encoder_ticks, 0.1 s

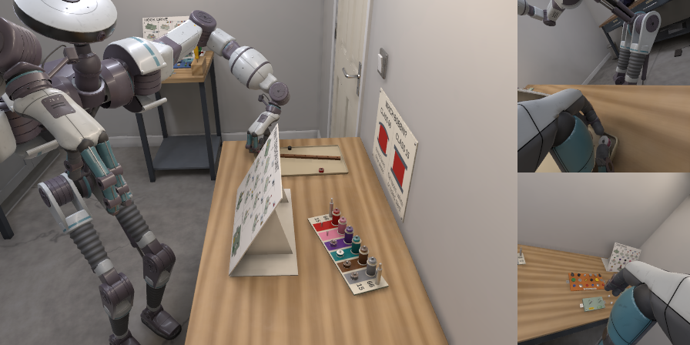R joints 113 60 -44 119 -104 105 -131, 637 -292 1269, 0 0 -100, 100 0 0, 119, tips 21 -14 152, 30 130 154, 6 130 155. L joints 105 117 -108 113 128 -68 -113, 250 580 811, 1 -6 -100, -2 100 -6, 8, tips 24 -38 133, 26 -79 135, 9 -54 93. Torso joints 419. Base. Camera 1231 -547 1643, -56 64 -53, 77 64 -4
3335,2730,1542,3400,859,3243,557,119,21,-14,152,30,130,154,6,130,155,3240,3380,817,3337,3500,1273,767,8,24,-38,133,26,-79,135,9,-54,93,419,0,0,2048

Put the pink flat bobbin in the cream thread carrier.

3335,2730,1542,3400,859,3243,557,119,21,-14,152,30,130,154,6,130,155,3240,3380,817,3337,3499,1273,767,5,24,-41,133,26,-75,135,9,-54,93,419,0,0,2048
